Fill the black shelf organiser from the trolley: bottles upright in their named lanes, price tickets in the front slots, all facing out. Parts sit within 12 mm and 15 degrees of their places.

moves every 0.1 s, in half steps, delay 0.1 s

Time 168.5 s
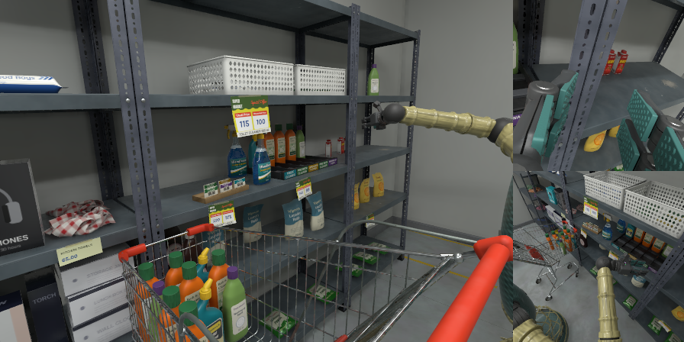C511 R647518620495522597600501505050e767532564

R576498416e535566489
R565498427498506498500e529554491
R547500449
R526502473
R511502489
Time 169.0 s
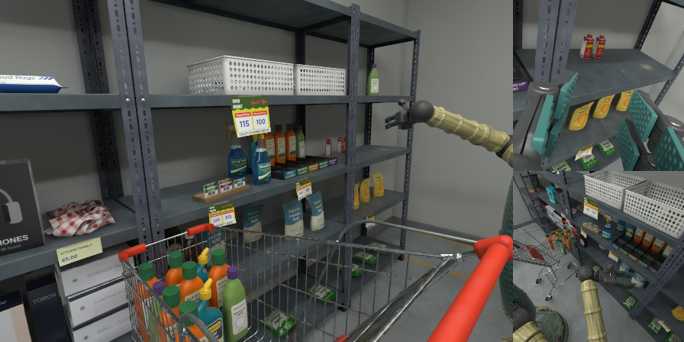C511 R665518600500523597600501500050e777549562

R502500496500502498500
R498500500500502498500
R498500500
B500500502
B500500510
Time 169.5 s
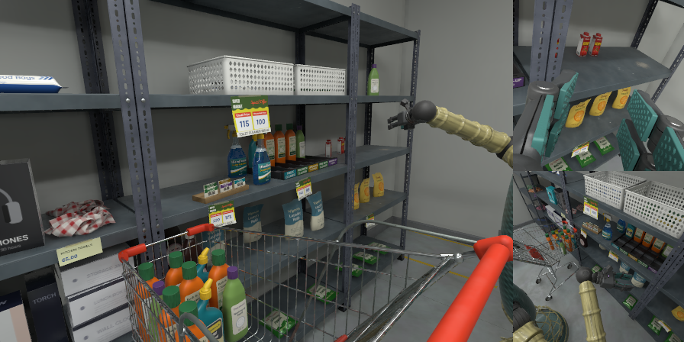C511 R668518598501524597600500499050e777549562

B500500522
B500500534
R494498499 B500500545
B500500555
B500500564
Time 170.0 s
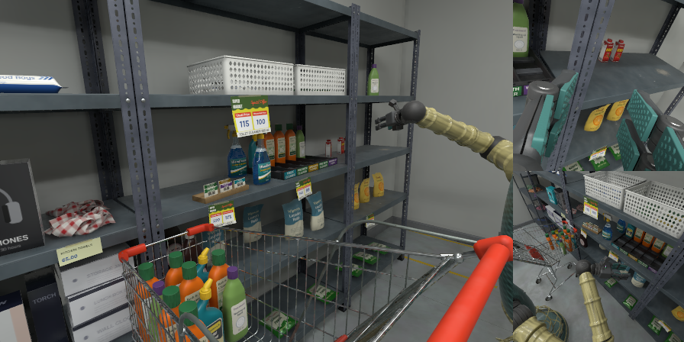C511 R647518595492524597600500509050e759549569

R498500496 B500500570
R498500496 B500500573
B500500574
B500500573
R500498498 B500500570
